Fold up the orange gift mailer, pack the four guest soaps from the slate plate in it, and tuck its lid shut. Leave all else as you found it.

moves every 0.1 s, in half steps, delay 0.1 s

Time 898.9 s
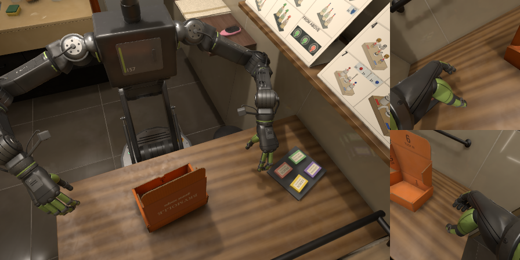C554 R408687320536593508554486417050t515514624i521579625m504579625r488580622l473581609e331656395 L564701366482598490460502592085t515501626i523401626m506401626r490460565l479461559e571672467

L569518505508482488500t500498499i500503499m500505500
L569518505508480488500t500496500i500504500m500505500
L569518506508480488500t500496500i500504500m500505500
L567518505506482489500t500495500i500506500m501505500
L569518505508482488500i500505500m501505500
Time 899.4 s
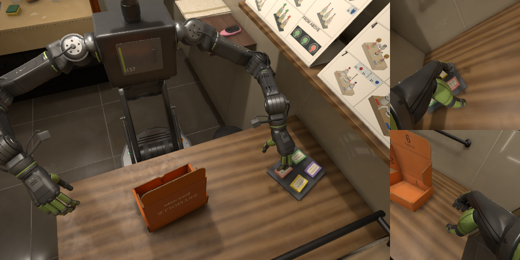C554 R408687320536593508554486417050t515514624i521579625m504579625r488580622l473581609e331656395 L583707367493600495445500583074t515498625i523410625m506409625r490460566l478461560e571672465

L564516504509484490500t500496500i500504500m500505500
L538510504506490493500t500496500m500504500
L512502504t500498500m500501500
Lt500493500i500504500m500503500r500500498l501500498
Lt500498500i500501500m500502500r500500499l501500500
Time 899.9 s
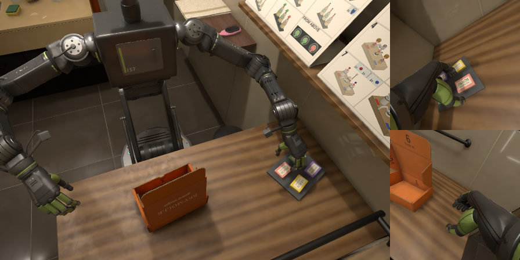C554 R408687320536593508554486417050t515514624i521579625m504579625r488580622l473581609e331656395 L596711368500600500436500577062t515493624i523416625m506415625r490460566l478461560e571672462

Lt500493500i500503500m500504500r500500499l500500499
Lt500501500i500498500m500499500r500500501l500500501
L501500497
L506508487498504501500
L509518479498506501500t500502500
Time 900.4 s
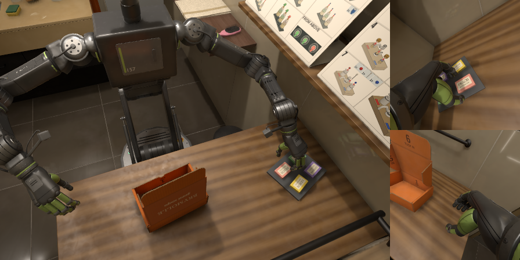C554 R408687320536593508554486417050t515514624i521579625m504579625r488580622l473581609e331656395 L596711367500600500436500577058t515489625i523416625m506416625r490460566l479461560e571672462

L507540484500504500500
L502556495
L499552503
L499534503
L501516502
